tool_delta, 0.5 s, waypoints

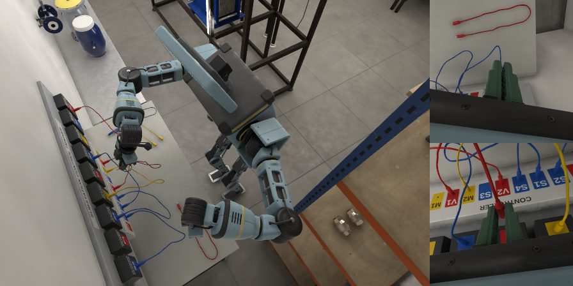R -408 1031 441, -40 88 -24, 53 1 -85, 12. L -81 987 182, -6 100 0, 11 1 -99, 3. Base. Camera 2128, -1 88 47, 100 1 0

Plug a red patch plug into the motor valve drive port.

R468498524500499501489 L500500500500500500503 B500500500
